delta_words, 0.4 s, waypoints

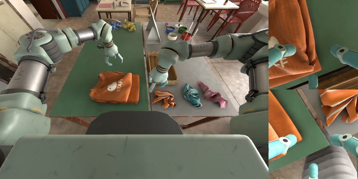R 122 466 316, -8 100 3, 46 6 -89, 64, tips 0 -40 147, 35 20 146, -35 20 147. L -147 474 550, 6 99 14, -18 -13 97, 67, tips 0 41 147, 36 -21 146, -36 -21 147. Base. Head 0 58. Camera 1475, 0 85 53, 100 0 0

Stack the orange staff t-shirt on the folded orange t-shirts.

R left 128 up 11 near 19 tipaway 4 ccw 21 tipright 5 open 1t500500500i499500500m500500500 L right 73 up 24 near 11 cw 5 tipleft 3 open 3t500502500i502499500m497498500 B500500500 E499499
